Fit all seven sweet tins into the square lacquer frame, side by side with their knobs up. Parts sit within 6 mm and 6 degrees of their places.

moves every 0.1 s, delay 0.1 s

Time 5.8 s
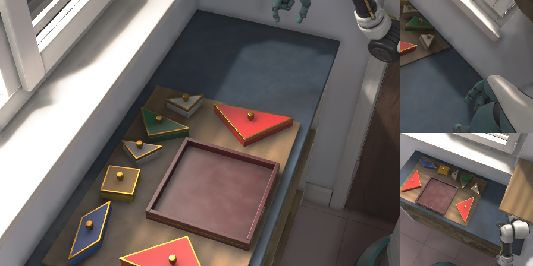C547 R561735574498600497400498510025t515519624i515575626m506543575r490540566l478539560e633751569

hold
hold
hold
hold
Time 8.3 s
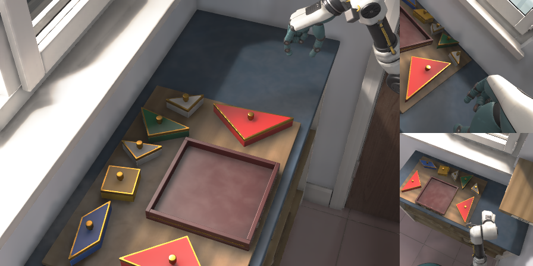C547 R565735536498600497400498509025t515519624i515575626m506543575r490540566l478539560e638751533

B505500525
B507501540
B509503553
B511505564
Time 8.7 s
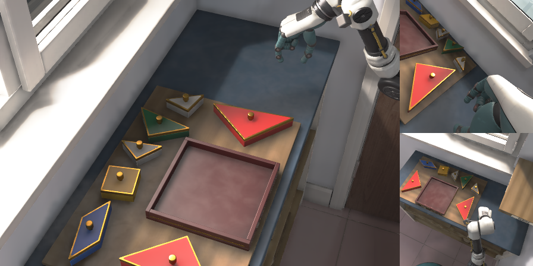C547 R556736529498600496400498503025t515519624i515575626m506543575r490540566l478539560e629751529

B513505571
B513505573
B513505573
B512504569
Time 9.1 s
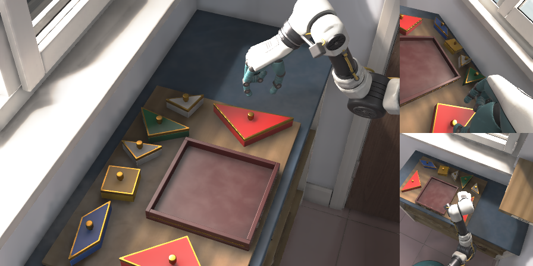C547 R534735497499600496401498483025t515519624i515575626m506543575r490540566l478539560e605751512

B511503562
B509503551
B506503537
B504502523
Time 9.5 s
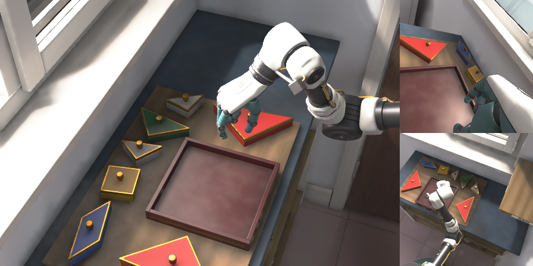C547 R520735466500600496406499465025t515519624i515575626m506543575r490540566l478539560e587751493

hold
hold
hold
hold
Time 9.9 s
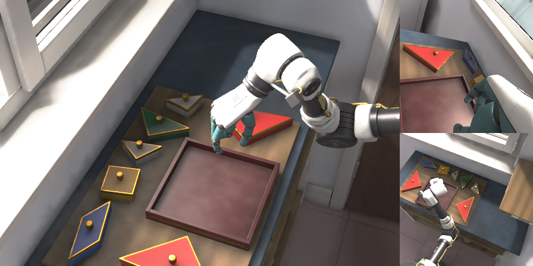C547 R517735458500600496408498462025t515519624i515575626m506543575r490540566l478539560e583751488

hold
R501498499
R502494500
R502488500e502491500
